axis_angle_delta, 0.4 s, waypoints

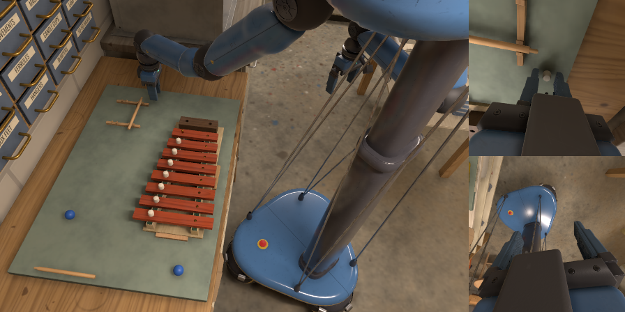R 195 -223 127, 0 0 -100, -7 -100 0, 94. L 623 292 38, 0 0 -100, 71 -71 0, 30. Base. Camera -307 695 930, 46 -41 -79, -62 -79 4

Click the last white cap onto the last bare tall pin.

right position: 0.0 0.0 0.0
left position: 0.1 0.0 -0.5; rotation: 0.29 -0.96 -0.02 0.1; gripper: 0.0
base: 0.0 0.0 0.0
